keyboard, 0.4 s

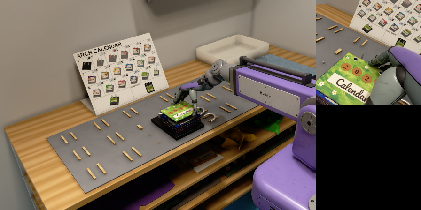R 61 691 1131, -31 92 -22, -67 -5 74, 93, tips 16 -12 121, 21 100 120, 4 108 122, -12 106 118, -28 98 100. Base. Camera 785, -3 51 86, 100 6 0

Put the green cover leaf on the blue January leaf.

> f14 x8
